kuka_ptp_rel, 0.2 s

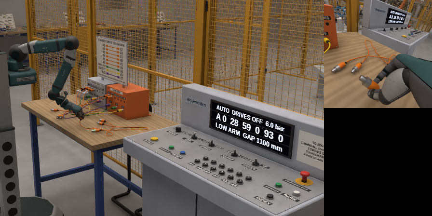R joints 35 73 134 -76 43, 387 -187 917, 49 16 -86, 38 -92 5, 7, tips 15 30 124, 16 59 125, 7 44 64. Torso joints 867. Base. Camera -905 -2778 1824, 58 76 -28, 80 -60 2

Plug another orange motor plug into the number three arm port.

PTP_REL {A1 -2.09, A2 4.20, A3 -4.00, A4 -0.92, A5 5.35}
GRIP(0.0)
SET_thumb({thumb_x -0.7, thumb_y -6.7, thumb_z 2.0})
SET_index({index_x -1.1, index_y 5.9, index_z 2.4})
SET_middle({middle_x 0.1, middle_y 1.1, middle_z -1.0})
